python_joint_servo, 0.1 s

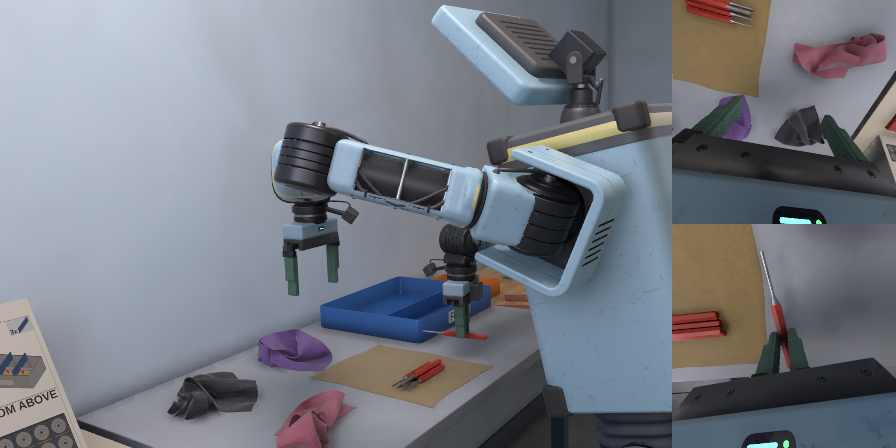R joints 91 42 -99 120 -106 80 72, 363 -161 58, 0 0 -100, 14 -99 0, 13. L joints 124 37 -112 96 -73 80 -125, 491 197 231, 0 0 -100, 0 100 0, 110. Torso joints 496. Base. Camera -379 1241 534, 61 -78 -14, -79 -61 -5
right.servo_j([1.581, 0.731, -1.722, 2.091, -1.856, 1.401, 1.260])
right.gripper.move(0.013)
left.servo_j([2.173, 0.639, -1.949, 1.671, -1.283, 1.401, -2.190])
left.gripper.move(0.110)
torso.move(0.496)
base.move(0.000, 0.000, 0.000)

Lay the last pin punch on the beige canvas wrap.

right.servo_j([1.606, 0.706, -1.729, 2.085, -1.836, 1.403, 1.153])
right.gripper.move(0.000)
left.servo_j([2.175, 0.640, -1.948, 1.672, -1.283, 1.402, -2.190])
